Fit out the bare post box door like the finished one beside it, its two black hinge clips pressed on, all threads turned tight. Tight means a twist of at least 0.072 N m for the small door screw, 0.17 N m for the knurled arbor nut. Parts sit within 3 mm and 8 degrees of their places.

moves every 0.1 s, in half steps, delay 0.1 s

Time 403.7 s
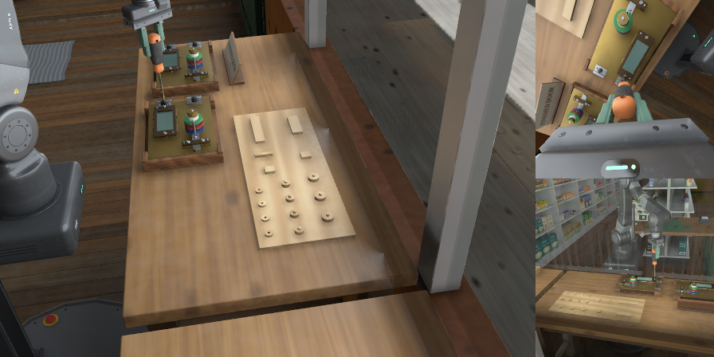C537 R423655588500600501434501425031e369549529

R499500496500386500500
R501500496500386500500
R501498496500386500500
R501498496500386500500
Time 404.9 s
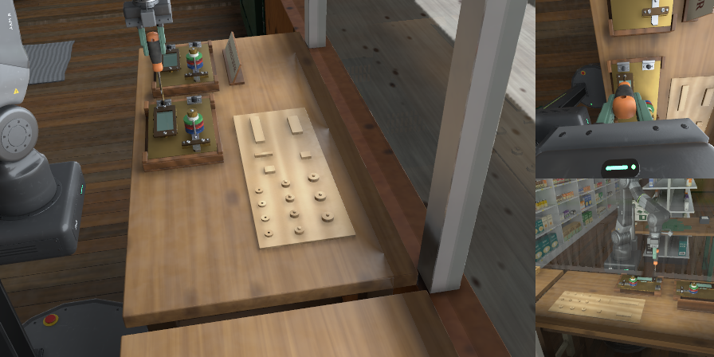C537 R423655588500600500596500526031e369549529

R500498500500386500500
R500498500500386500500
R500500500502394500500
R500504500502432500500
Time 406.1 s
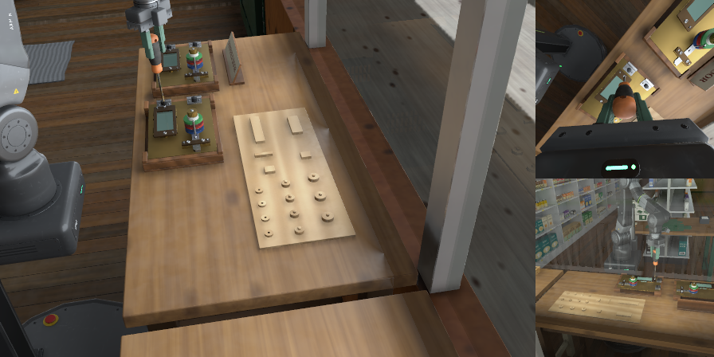C537 R424656588500600500565500576031e370550529

R498506498500618500500
R498506498500618500500
R496506497500618500500
R496506497500618498500
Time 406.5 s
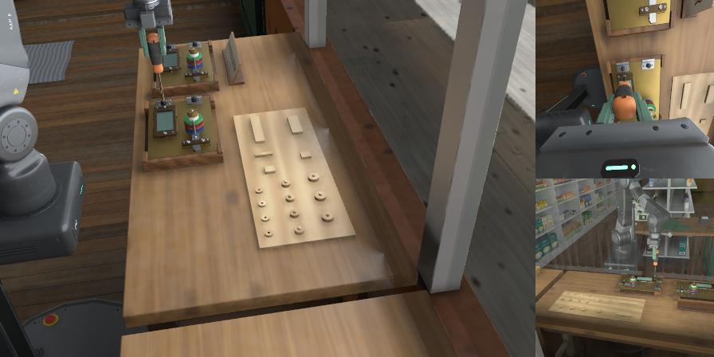C537 R423656587500600500600500501031e370550529

R498506498500618500500
R498506498500618500500
R498506500500618500500
R498506500500618500500
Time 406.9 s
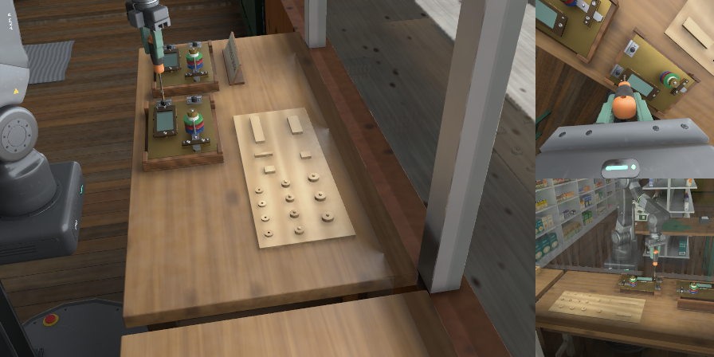C537 R423656588500600500566500424031e370549529

R498506500500618500500
R500508500500618500500
R500508500500618500500
R500508500500620500500
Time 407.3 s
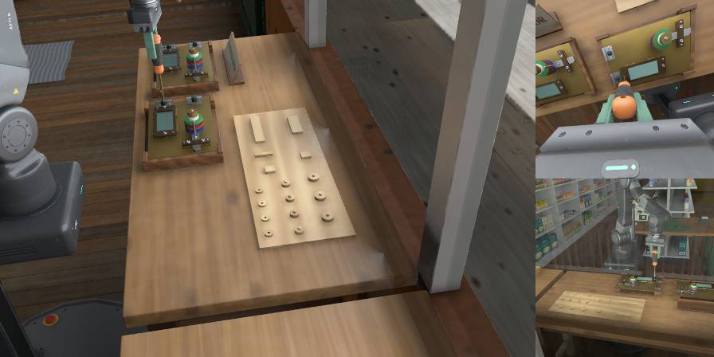C537 R422656588500600500485500401031e369549529

R500508500500618498500
R500508500500618500500
R502508498500618500500
R502508498500618500500
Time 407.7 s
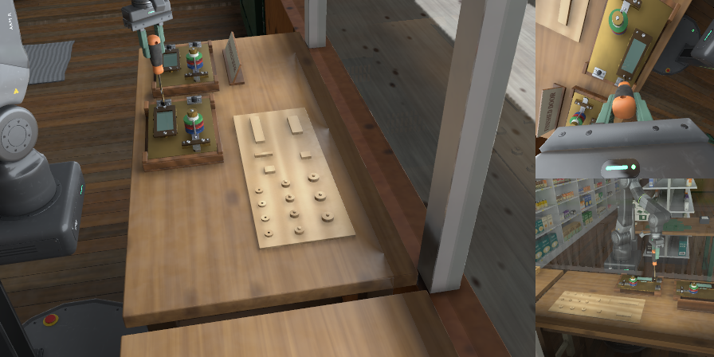C537 R422656589500600500415500447031e370550530

R502508498500618500500
R502506498500610500500
R500500498500566500500
R500494498500510500500
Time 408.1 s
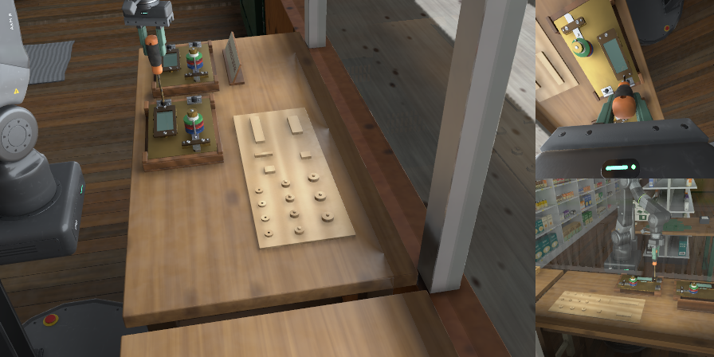C537 R423656589500600500403500523031e370550530

R498492498500452500500
R496494497500408500500
R496498497502390500500
R499498496502386500500
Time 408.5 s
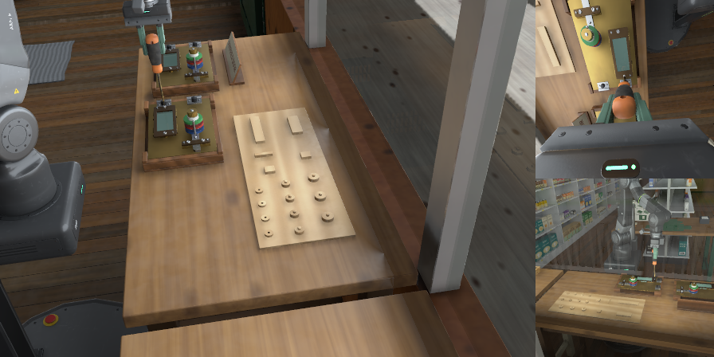C537 R423655589500600500402500480031e369550529

R499498496500386500500
R499498496500386500500
R499500496500386500500
R499498494500386500500
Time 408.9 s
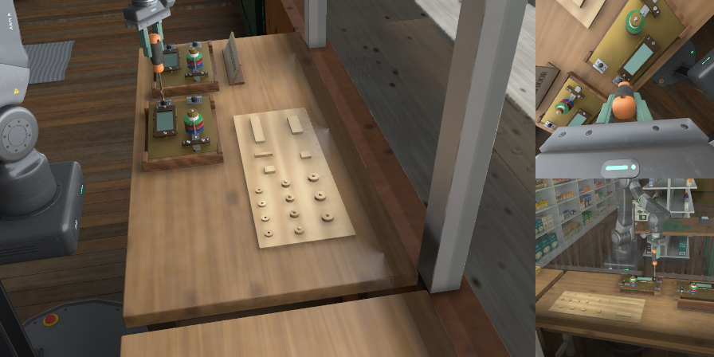C537 R422655588500600500451500413031e369549529

R499498494500386500500
R501498494500386500500
R501500496500386500500
R501500496500386500500
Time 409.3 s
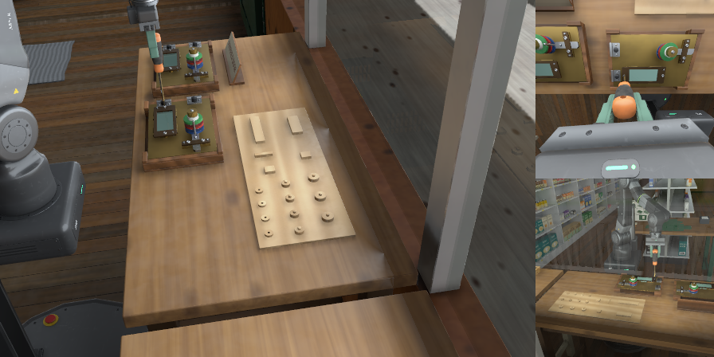C537 R422655588500600500533500406031e369549529

R501500496502386500500
R503498496502386500500
R502498498500386498500
R502498498500386498500
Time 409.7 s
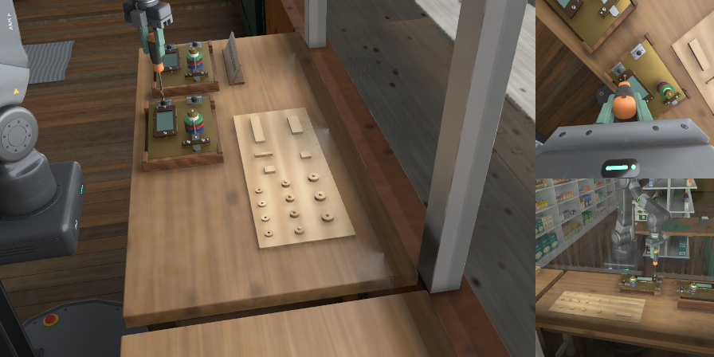C537 R423655587500600500593500463031e369549528

R502498498500384500500
R502498498500384500500
R500500500500386500500
R500498500500386498500
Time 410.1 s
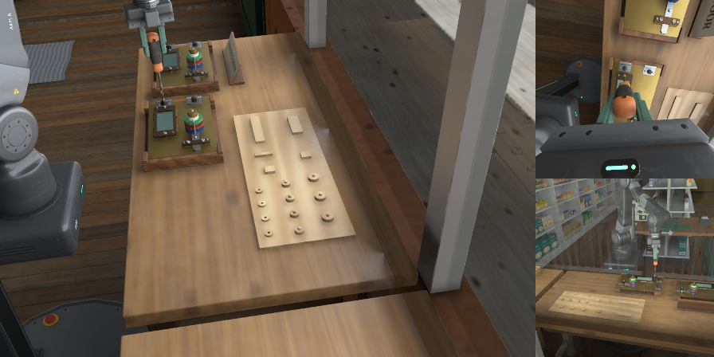C537 R423655588500600500589500546031e370549529

R500498500500386498500
R500500500500394500500
R500506500500434500500
R500510498502476500500
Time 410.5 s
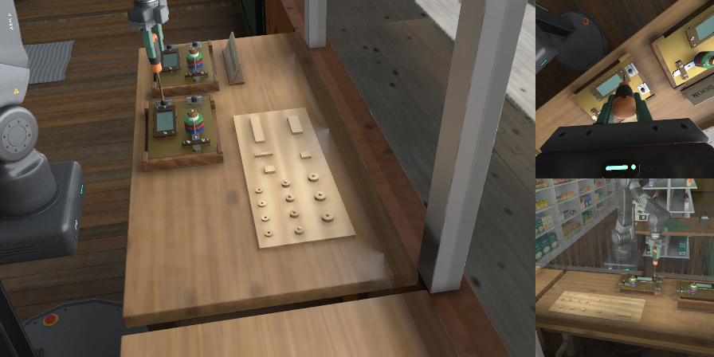C537 R424655588500600500530500595031e370549529

R500508498
hold
R500508498500500500500
hold
R500508498500508500500
